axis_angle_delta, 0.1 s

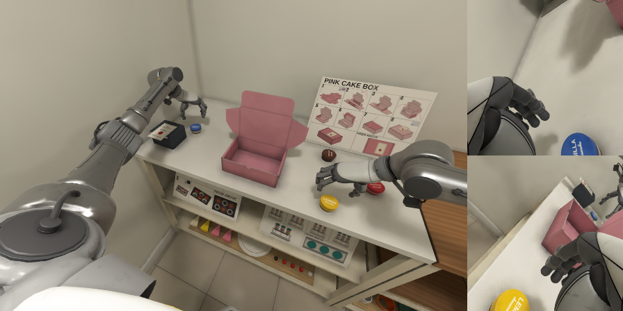R 582 -118 952, 21 0 -98, -1 100 0, 77, tips 11 4 134, 25 98 136, 6 97 135, -11 98 132. L 772 547 951, 14 15 -98, -71 70 0, 77, tips 11 -5 134, 25 -97 135, 7 -97 135, -11 -98 132. Base. Head 25 43. Camera 132 36 1435, 66 30 -69, 42 -91 0

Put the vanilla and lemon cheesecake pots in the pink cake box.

right position: -0.1 0.0 -0.8; gripper: 7.5; thumb: 0.0 0.1 0.0; index: 0.0 -0.2 0.0; middle: 0.0 -0.2 0.0; ring: 0.0 -0.2 0.0
left position: 0.0 -0.1 -0.7; rotation: -0.37 0.25 -0.89 0.1; gripper: 7.4; thumb: 0.0 -0.1 0.0; index: 0.0 0.3 0.0; middle: 0.0 0.2 0.0; ring: 0.0 0.1 0.0
base: 0.0 0.0 0.0
head: -0.1 0.0
